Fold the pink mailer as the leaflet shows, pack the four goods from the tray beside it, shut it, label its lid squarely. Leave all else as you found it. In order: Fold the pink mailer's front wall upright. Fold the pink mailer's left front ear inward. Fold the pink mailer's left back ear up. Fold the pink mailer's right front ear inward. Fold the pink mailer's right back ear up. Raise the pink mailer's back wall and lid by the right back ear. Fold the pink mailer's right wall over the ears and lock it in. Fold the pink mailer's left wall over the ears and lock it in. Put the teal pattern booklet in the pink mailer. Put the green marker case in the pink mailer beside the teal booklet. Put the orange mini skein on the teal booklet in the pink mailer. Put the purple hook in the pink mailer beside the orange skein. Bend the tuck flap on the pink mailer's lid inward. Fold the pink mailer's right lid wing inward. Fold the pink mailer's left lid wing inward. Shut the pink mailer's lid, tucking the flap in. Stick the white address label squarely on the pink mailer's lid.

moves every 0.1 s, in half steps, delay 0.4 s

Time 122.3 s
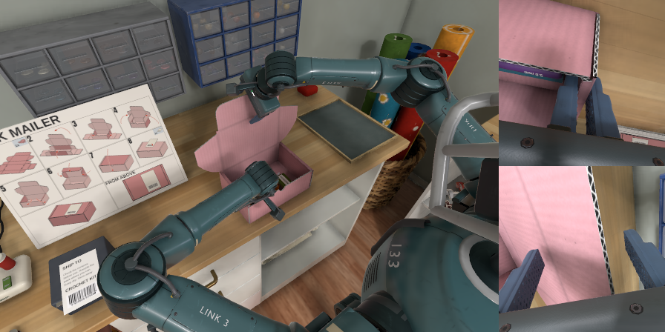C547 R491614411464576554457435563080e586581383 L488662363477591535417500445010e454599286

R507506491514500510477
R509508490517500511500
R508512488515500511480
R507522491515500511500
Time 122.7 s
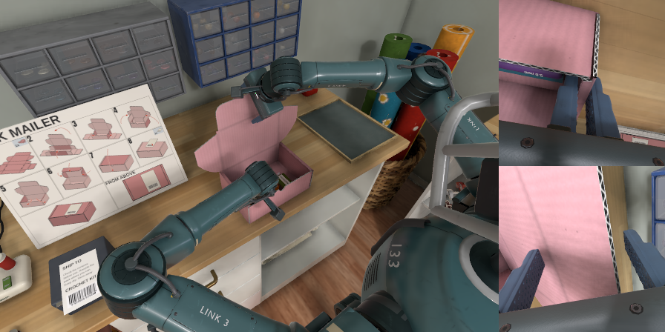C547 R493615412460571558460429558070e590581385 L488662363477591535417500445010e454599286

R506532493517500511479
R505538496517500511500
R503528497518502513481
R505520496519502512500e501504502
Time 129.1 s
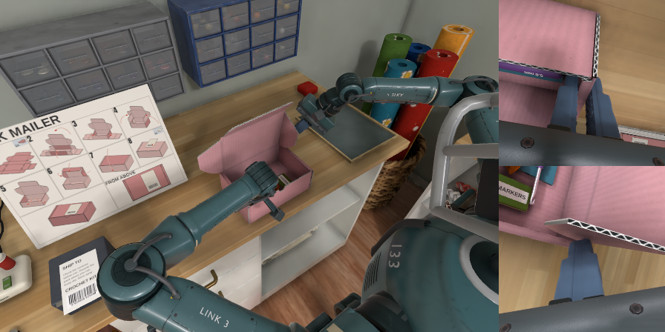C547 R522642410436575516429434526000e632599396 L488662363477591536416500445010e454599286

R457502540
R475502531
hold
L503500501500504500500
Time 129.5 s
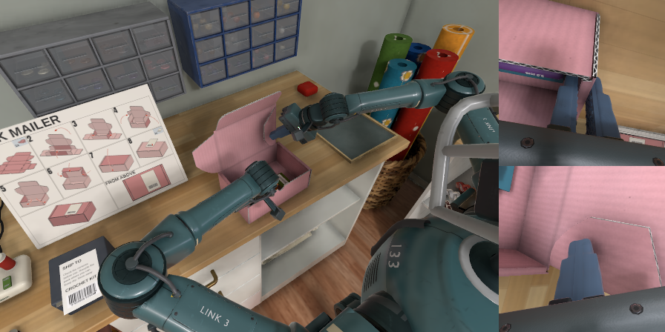C547 R507642412433567532434426515000e619597396 L487662363476591535418500443010e454599286

hold
R499500503
R501500502
R512500487
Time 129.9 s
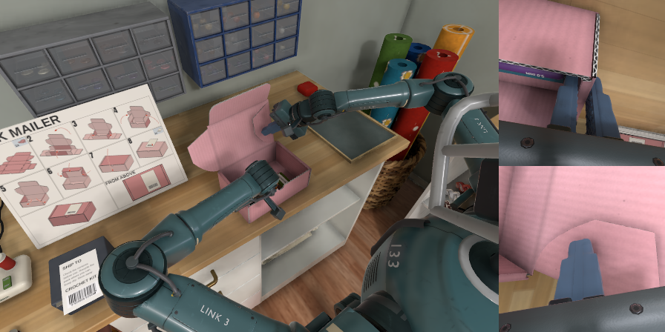C547 R504642416433567532434427515000e616598396 L487662363476591535418500443010e454599287

R528498466
R546500457505490496500
R557500464507474491500
R567502485502462482500
R572502505493458477528 L500500500500500500516
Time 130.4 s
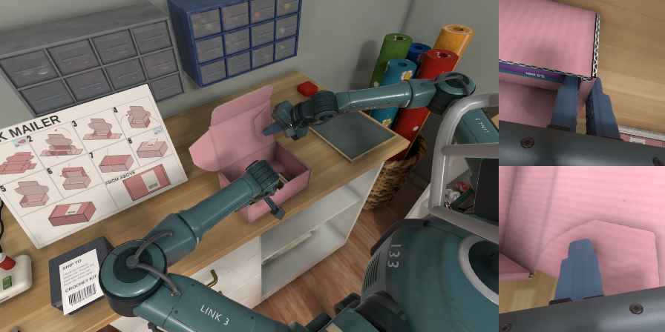C547 R507642413433567532434426515000e619598397 L488662363476591535417500444010e454599287

R568502515491460476500
R558504519494464479500
R549512501510470475500e513490495 L502482495
R547522476531472469500 L510458486
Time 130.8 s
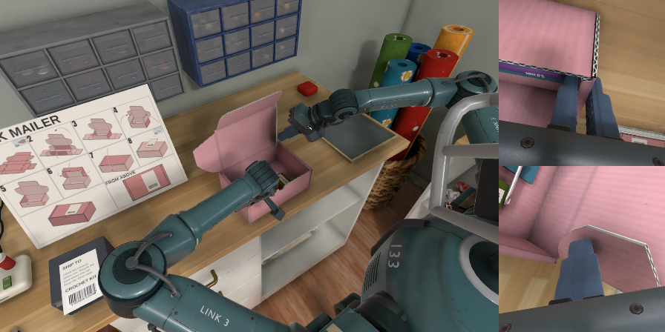C547 R520642409435574518425434498002e631597395 L488662363477591535417500444014e454599287

R541526450544472464500 L508446482499498498500
R538530443547472461500 L498452488499496492474
R532534437544474458500 L471460502502488476500
R522536432540476457500 L442464515502478459500
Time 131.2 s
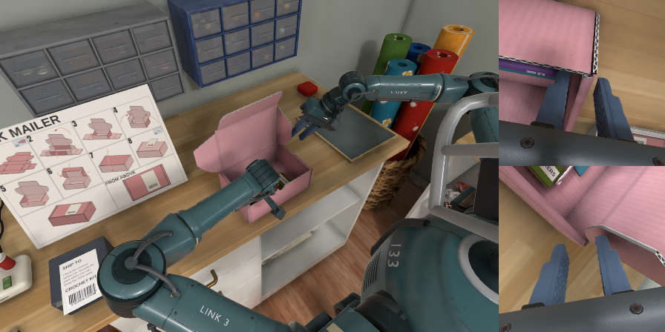C547 R531644409447584510417450476028e636596394 L489658362477591535417500444026e454597286

R510540447530482465500 L421464523502472448500
R500548477518490478500e442490500 L414462526504472443500
R493554503507496489500 L412460529504470443500
R489552515501498497472 L413460530504470443500
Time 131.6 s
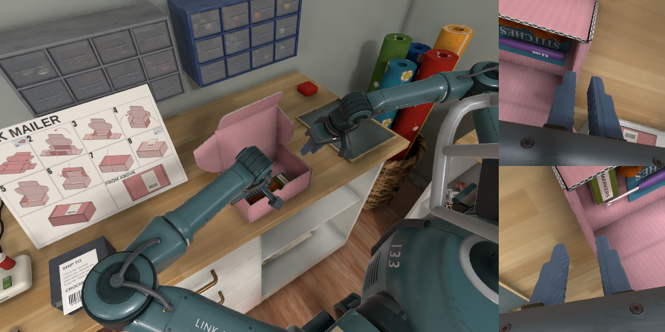C547 R538651396469590529415487449028e628588394 L483648362489593534423513438005e452596279

R490538514 L417464535501472446500
L423472540497476452500
L440488544492484467500
L457504544487492482500
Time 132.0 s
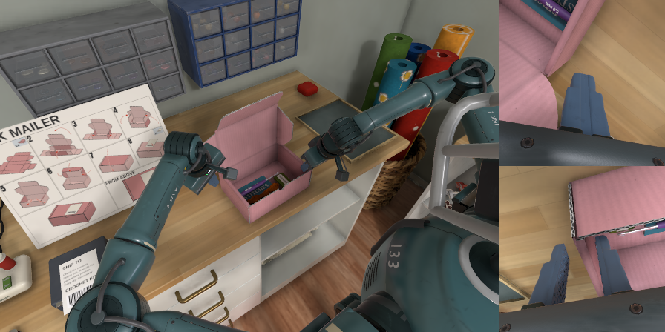C547 R537661394477590536417501444028e619589394 L465640368521591537450542424000e450601273

L469512544485498489500
L483516545486498492500
L506514549490498495500
L527512550
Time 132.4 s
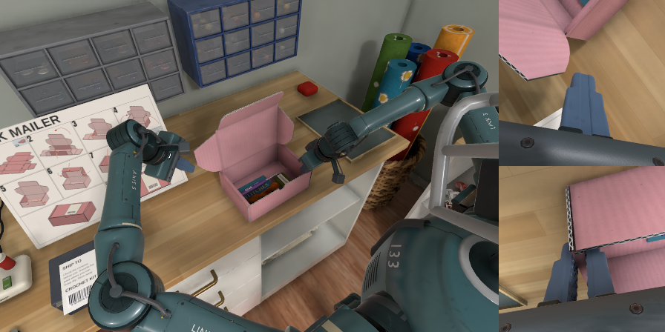C547 R537663395476590535417500444010e619590395 L452637376540584536472548417000e453603287

L537510548498500501500
L533506537
L518502519
hold
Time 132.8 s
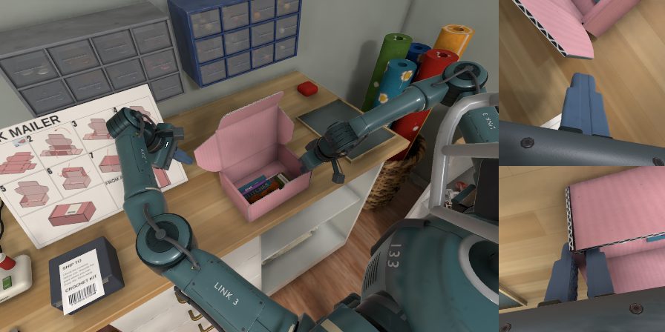C547 R537663395476591535417500444010e619590395 L453640386544585529474543414000e464604305

hold
hold
L507500485500496500500
L517500466499494498500
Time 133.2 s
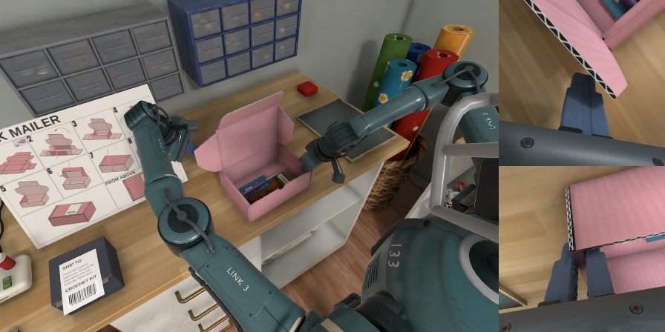C547 R537663395476591535417500444010e619590395 L457640391544585529474543414000e468604309

L522500456502492499500e440496414
L530500461510490505500
L537500463516486509500
L548498467519484512500
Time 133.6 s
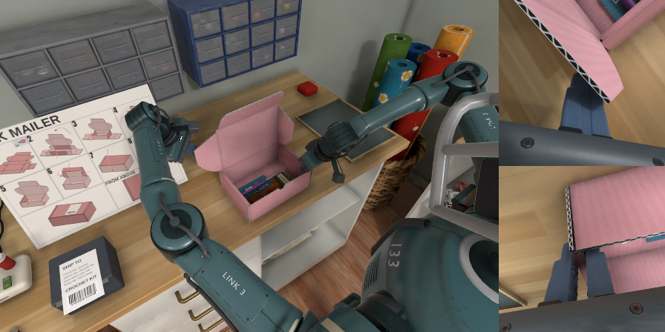C547 R537663395476591535417500444010e619590395 L459640388543585530476543413000e462604302

L559498476525480516500
L572498492529478521500
L575500512530476523500
L570500533529476521500
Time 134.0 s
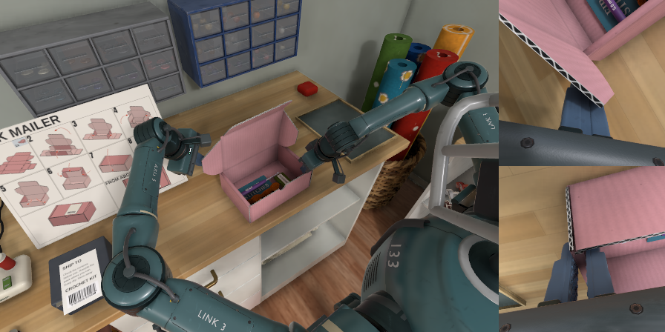C547 R537663395476590535418500443010e620591395 L465640380534584542482550415000e452603283

L561500554531476520500
L542500567528480517500
R495500498500500500500 L517502575518484513500
R497500499 L498502574507488508500
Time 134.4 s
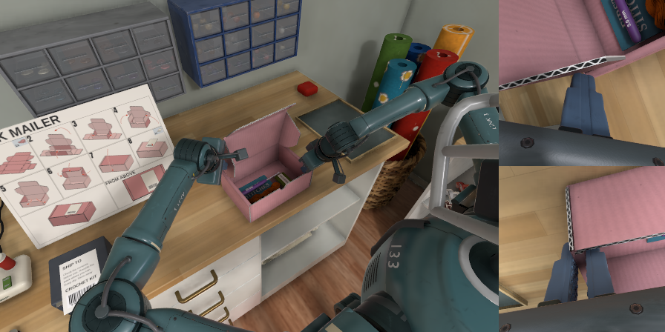C547 R537663395476590535417500444010e620591395 L479640382511576564487565425000e450600275

L482504560
L479502540501500502500
L485500518
L494500507
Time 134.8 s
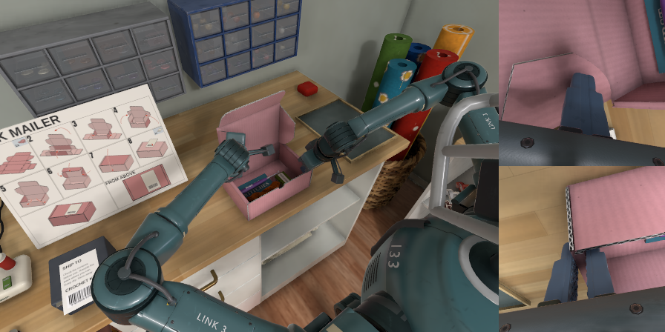C547 R537663395478591536416501446010e618590395 L483640396495567574490573433000e455599287

hold
hold
hold
L505498490
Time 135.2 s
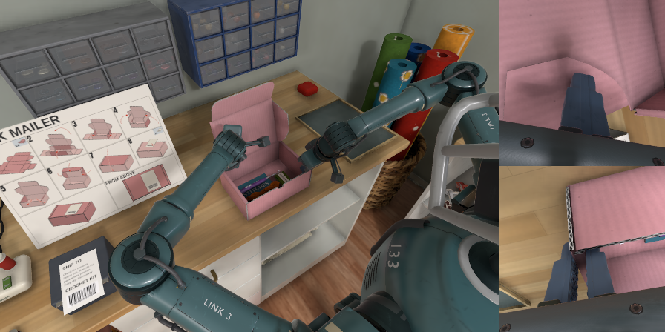C547 R537663395477591536416500446010e619590395 L480641401495567574490573433000e456600291

L518498468e492490479
L525498446500498494500e487488466
L517498436496496482500e478500448
L498500432488494468500e478504442
L475502434478492457500e480506441
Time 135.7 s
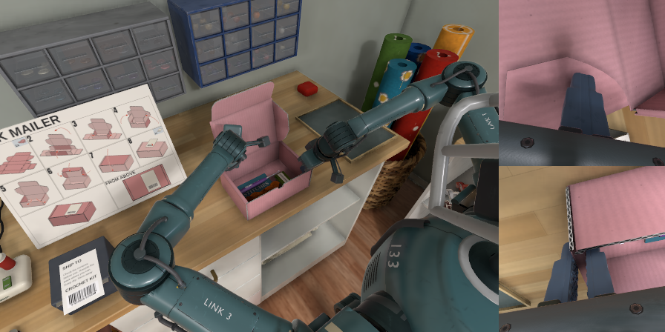C547 R537663395477591536416500446010e619590395 L481640400495567574489573433000e455599289

R500498500500498500516 L461498442472490455540
L454492457473490461540
R501488497 L453474477481488473540
R507462489 L458442501493484492540
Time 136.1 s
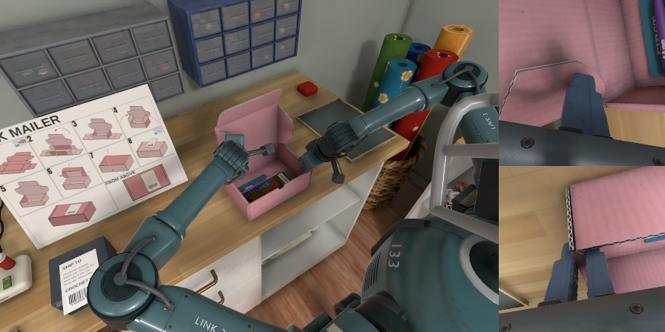C547 R537663395476591535417500445010e619591395 L483640386503571570503570429000e451599278

R511448485494506500530 L458410520503478507540
R512456491484520502500 L456386529506474517534
R506474504472534504500 L452378533507472519500
R501490515462546506500 L453378535507470519500e531434531
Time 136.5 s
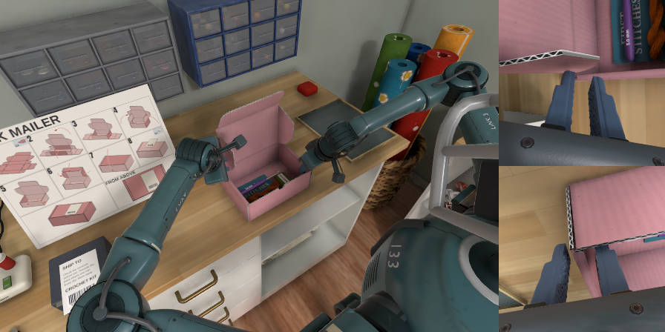C547 R537662395476591535417500444026e620589394 L474636379516579559524555420025e450598274

R500498517456552508500 L471392537505468519500e541430542
R500500517456554508500 L502412546500466522500
R499500520456556508500e510516505 L536432557497464520500
R499500520456554508500 L568454568494468519500
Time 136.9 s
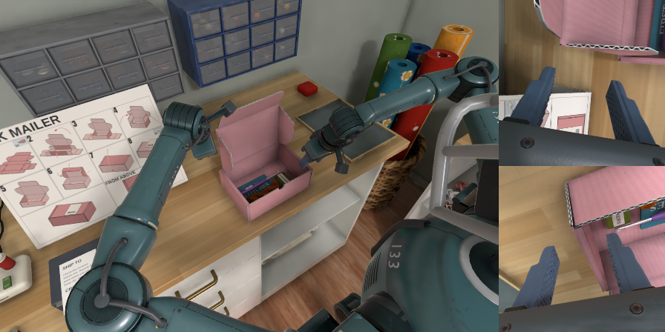C547 R538653394479594526409491460056e623588394 L464613385496577564532561428061e455586279

R496498518456554508500 L589474573495476515500
R496498518457554510500 L607494573499488509500
R495496521457554510500 L601506565
R493496520456554508500 L582510548
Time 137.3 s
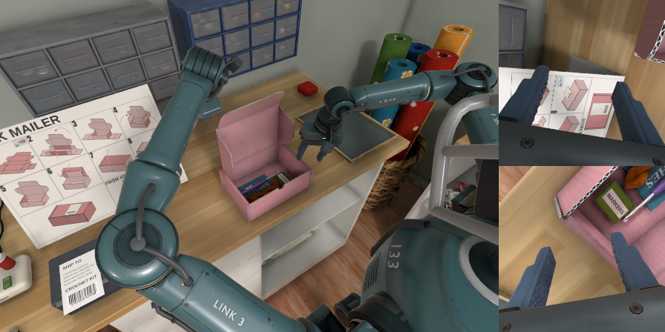C547 R538653398479598503402479504056e625592395 L467596395471575559540566436063e470573295

R493496520456554508500 L552506532500500500500
R493496520456552508500 L523504515
R489502515462548508500e515518501
R478514504472536506500e501514502
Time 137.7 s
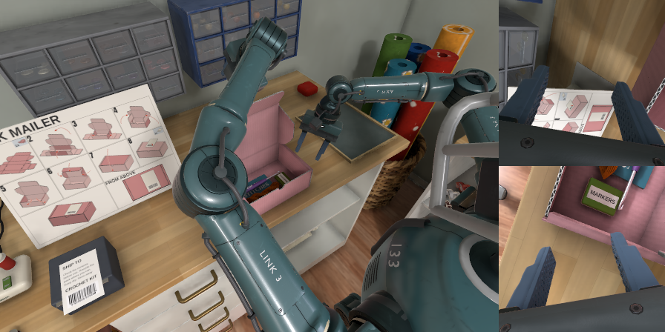C547 R537653402470594482414482548056e628598396 L488594410462574555542567439063e487571311

R474524495482522503500
R483528494
R492528495498502501500
R497528499
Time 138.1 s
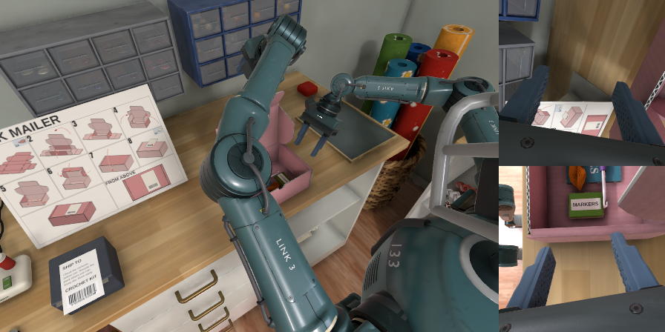C547 R535653405455584469439496579056e630602396 L493595412462574555542567439063e490572313

R500522500
R503520501
hold
hold
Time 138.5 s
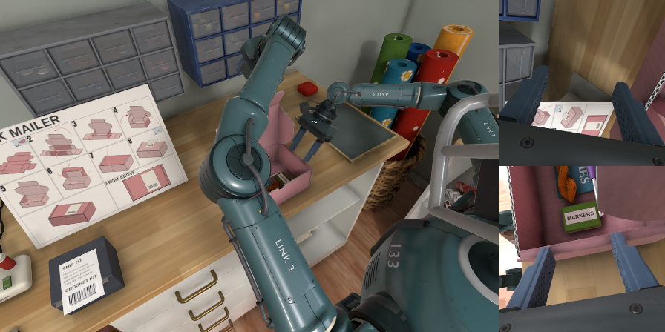C547 R532659404452582467444500583056e629605397 L492595412462574555542567439063e490572313

hold
hold
hold
L498502505
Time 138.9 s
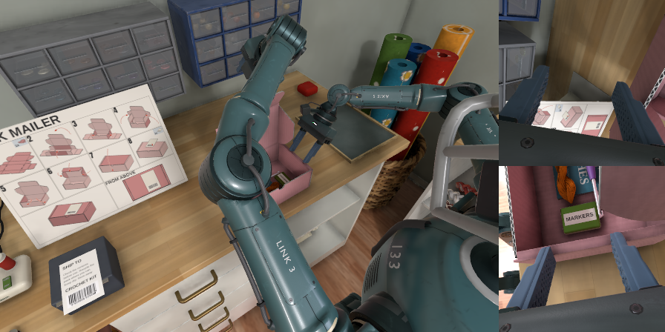C547 R532659404451581468444499583056e629605397 L493595412462574555542567439063e490572313

hold
L498502505
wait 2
R500526500 L515512484499502498500
R500530500 L533522462497504497500
R503532501 L541526444494504496500
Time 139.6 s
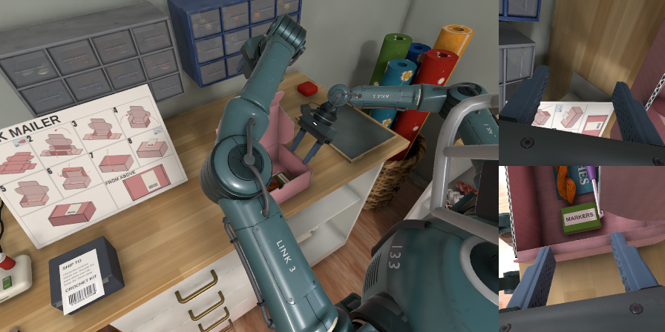C547 R532659404451581468444499583056e629605397 L492595412462574555542567439063e490572313

R503532501 L543532439491502493500
L546544434486500490500e479488474
L544554436483500489500
L539562445481500488500
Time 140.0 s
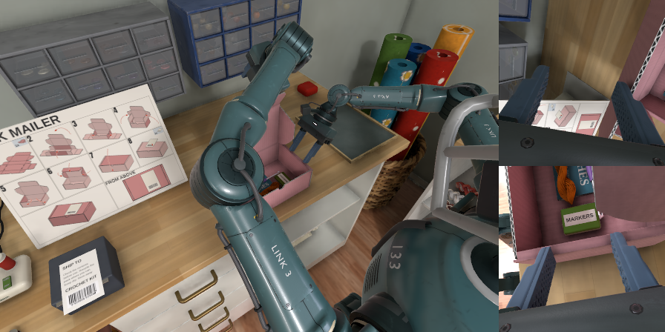C547 R532659404450580467444499583056e629605397 L498598405464576555541565437063e486570309

L531566456480500486500
L524572467480500486500
L518576474480500486500
L511578485481500488500
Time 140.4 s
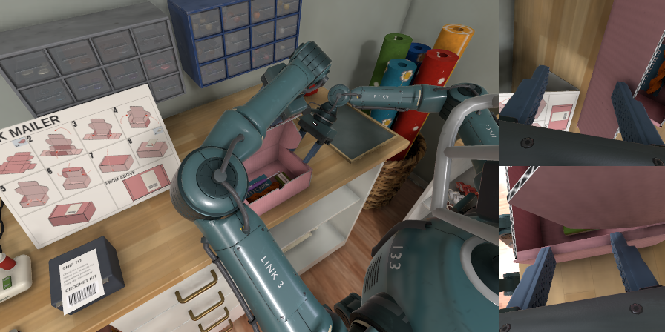C547 R532659404450580467444499583056e629606397 L507608391470583547545556430063e481570305

L505576496483500489500
L498572505488500492500
L493566511493500494500
L492562514495500498500
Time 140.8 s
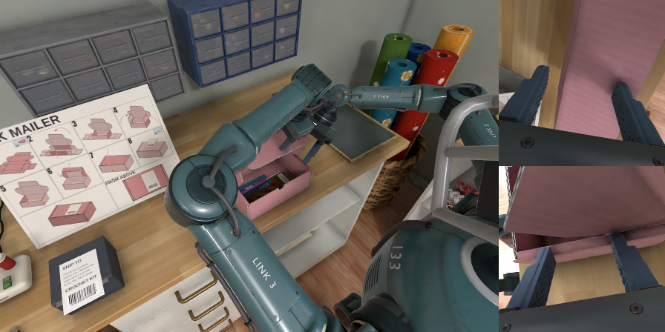C547 R532659404450580467444499583056e629606397 L512623384478591534550541423063e478575306

L492560514
L496558508
L500556500505500502500e494512502
L505548496508500504500
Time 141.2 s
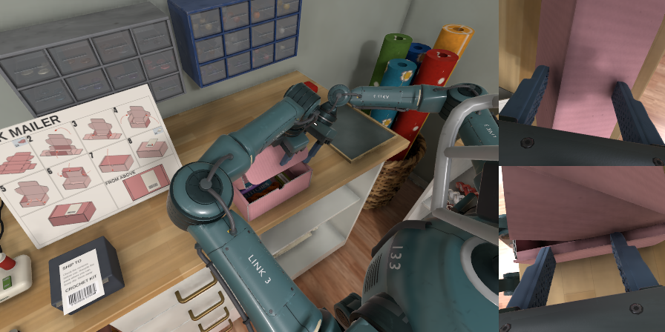C547 R532659404450580467444499583056e629606397 L512636385482594528551533421063e477582310

L504542494508500504500
L501530497
hold
hold
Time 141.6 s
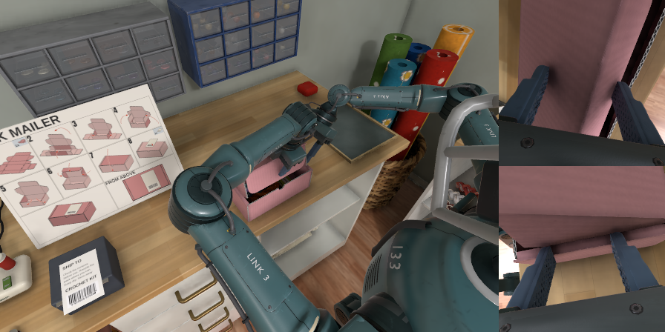C547 R532659404450580467444499583056e629605397 L512646384481593530551536422064e476585310

hold
L502502499490500495511
L507502491483498489522
L510510488482498487500
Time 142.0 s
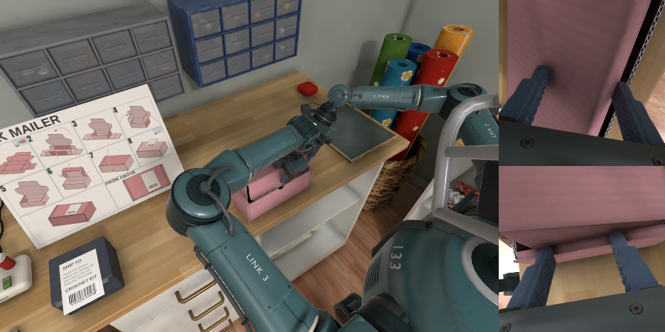C547 R532659404450580467444499583056e629606397 L513650383480593532551538423064e475586310

L510520486486500490500
L507532489
L505538492
L503534497497500499500
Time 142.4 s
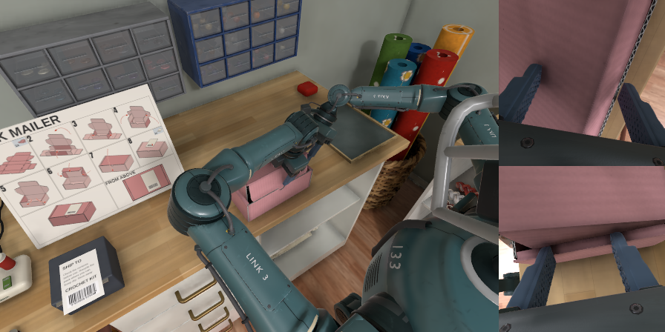C547 R532659404450580467444499583056e629605397 L514650381485596524553529420086e475587311

L502526499
L501500497495500498500
L505476492492500495500
L518470474489500493500
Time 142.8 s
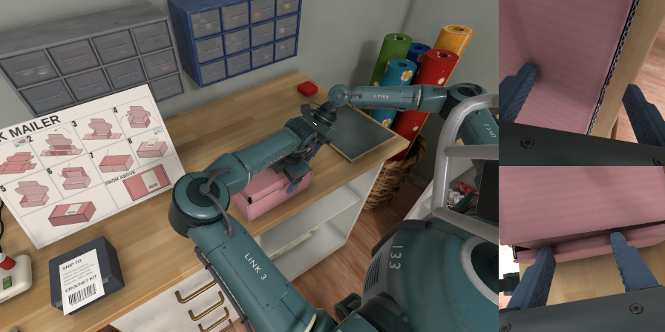C547 R532659404450580467444499583056e629605397 L516656379487597521553525419086e475590312

L530486455489500493500
L531506456492500495500
L519522471494500496500
L508532488
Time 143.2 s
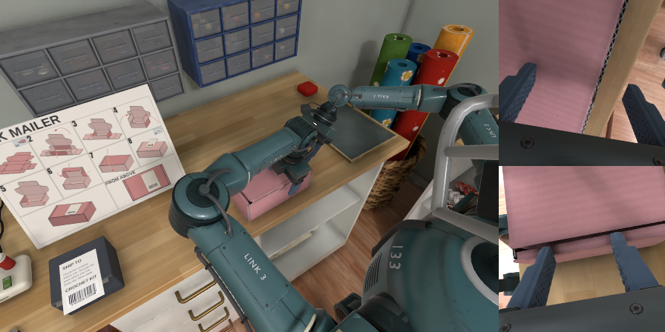C547 R532659404450580467444499583056e629605397 L518653376490598516554519418086e475589311

L501536497
L499534503
L499530503
L499522503
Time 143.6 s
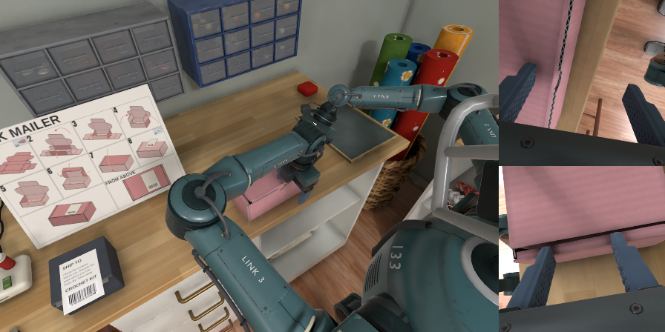C547 R532659404450580467444499583056e629605397 L522656368492599512554515417086e474590311

hold
hold
R503502501502500493475 L499488498494500496460e503488497
R500470500502500493477 L498452494494500496460
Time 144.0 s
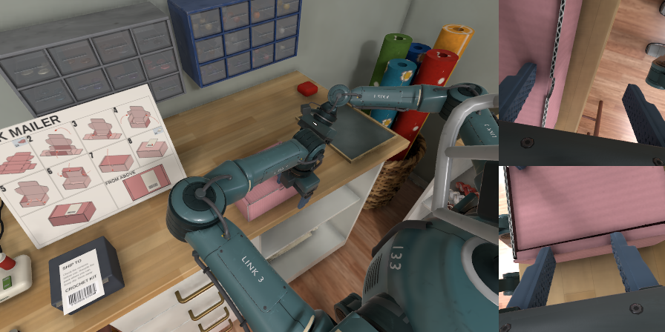C547 R532659404450580467444499583056e629605397 L522659368491599514554517418086e473591311

R490428495 L493412486497500499460
R478396491501500497500 L482398468501500502460
R452394486502500495500e449444494 L456424450508500505463
R432408483501500491500e419440490 L429462437514500508500
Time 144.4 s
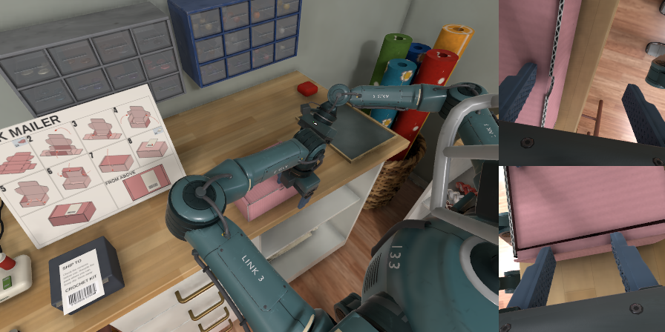C547 R532657405452582467444501583046e629604397 L522656368492599513554515417076e474588310

R432424483501500491500 L405486423519502512500
R450446487 L393496414523502515500
R474470493499502498500 L390498411525502516500
R491490499500502500500 L390498411525502516500
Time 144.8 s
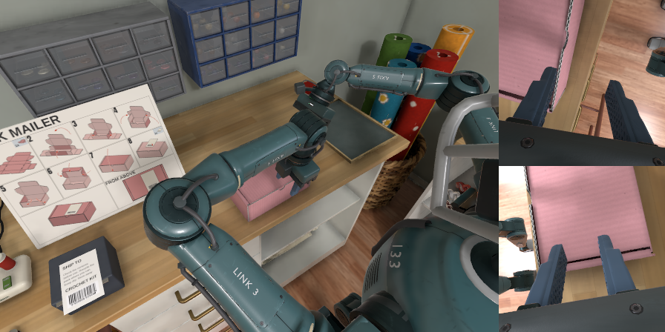C547 R523636402455584468445502583033e619593396 L514640359489598518553522418040e466580297

L390500411523502515500e464554325
L390500411523500515500e485572318
L390498411523500517500e508590311
L390498413523502517500
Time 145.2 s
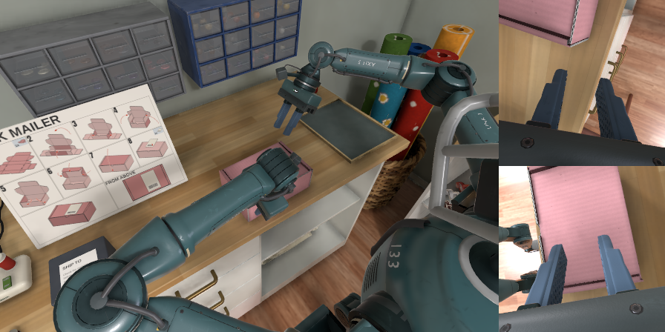C547 R516628400457585469445503584033e611589394 L491639341479591536549542423030e452586265

L391498415523502515500
L390498411525500514500
L386498408525500516500
L388496407525500516500e620602399
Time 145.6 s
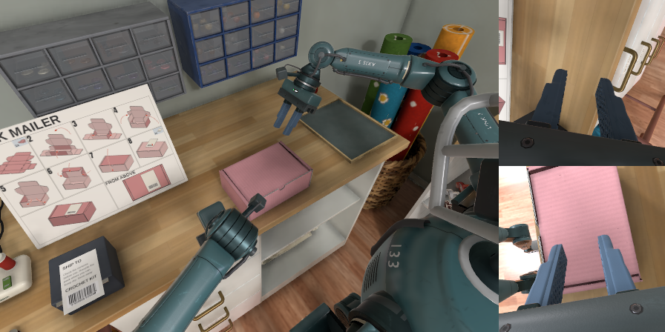C547 R516628400457585469445503584033e611589394 L468638322470580552542560432030e453604227

L388496407525500516500e613588430
L389498409525502516500e596570455
L388498407523500517500e576556474
L395498413523500517500e550546492
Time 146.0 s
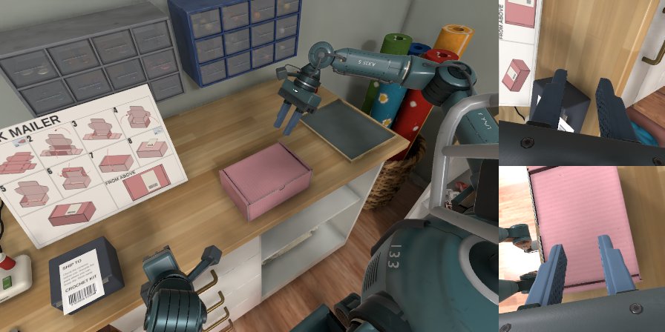C547 R516628400457585469445503584033e611589394 L444638304462566565535575444030e475628198

L411506433521500516500e530540501
L431520460518500513500e514536510
L451550499515500511500e506534515
L463578531514500510500e499534520
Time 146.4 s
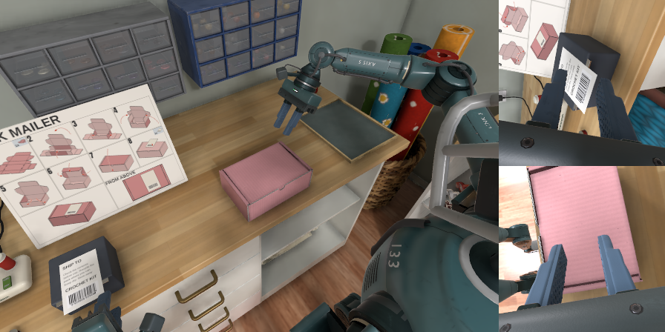C547 R516628400457585469445503584033e611589394 L422637285456548576525588459030e492640192

L473582542511500507500e493532522
L480568537506500504500
L489540523501500504500
hold
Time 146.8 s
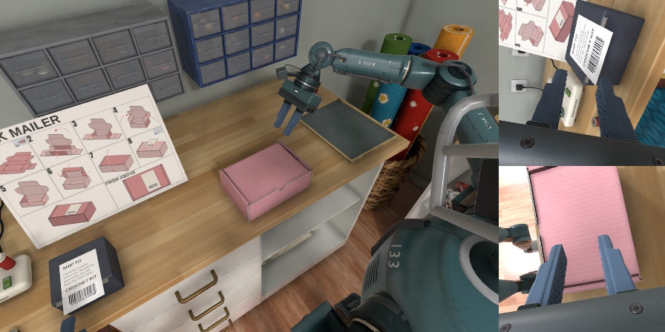C547 R516628400457585469445503584033e611589394 L410646283453534581518594470030e493648195

L500502500
hold
L501502502500500500496
L493502511
